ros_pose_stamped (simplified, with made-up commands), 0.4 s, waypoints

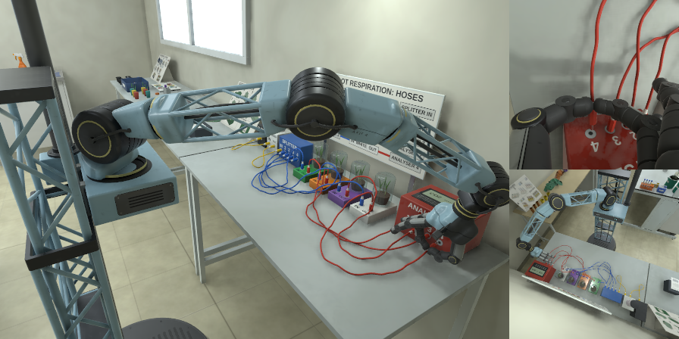R 787 -454 47, 2 34 -94, -6 94 34, 0, tips 0 -14 159, 30 94 176, 0 9 161, -30 105 172. Base. Camera -23 -839 659, 46 78 -43, 86 -51 0
pose: {position: {x: 0.7868, y: -0.4544, z: 0.0470}, orientation: {x: -0.029, y: 0.984, z: 0.174, w: 0.015}}
gripper: {position: 0.0000}
thumb: {thumb_x: 0.0000, thumb_y: -0.0135, thumb_z: 0.1588}
index: {index_x: 0.0303, index_y: 0.0942, index_z: 0.1762}
middle: {middle_x: 0.0000, middle_y: 0.0086, middle_z: 0.1612}
ring: {ring_x: -0.0303, ring_y: 0.1051, ring_z: 0.1722}
base: {forward: 0.0000, left: 0.0000, turn_left: 0.000}

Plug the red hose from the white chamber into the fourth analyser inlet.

pose: {position: {x: 0.7967, y: -0.4533, z: 0.0450}, orientation: {x: -0.029, y: 0.984, z: 0.173, w: 0.014}}
thumb: {thumb_x: 0.0000, thumb_y: -0.0060, thumb_z: 0.1542}
index: {index_x: 0.0303, index_y: 0.0939, index_z: 0.1768}
middle: {middle_x: 0.0000, middle_y: -0.0025, middle_z: 0.1550}
ring: {ring_x: -0.0303, ring_y: 0.1075, ring_z: 0.1706}
base: {forward: 0.0002, left: 0.0000, turn_left: 0.001}
